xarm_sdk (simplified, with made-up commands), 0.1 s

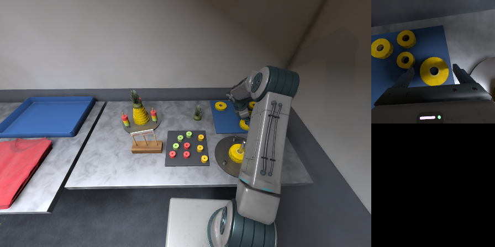R 631 -202 61, 0 -56 -83, -100 0 0, 100. Base. Camera 2 153 714, 67 3 -75, 4 -100 0
arm.set_servo_cartesian([630.7, -202.0, 61.4, 179.7, -34.2, -89.8])
arm.set_gripper_position(773)
base.move(0.0, 0.0, 0.0)

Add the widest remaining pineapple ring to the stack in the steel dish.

arm.set_servo_cartesian([629.8, -203.0, 55.3, 179.7, -34.2, -89.8])
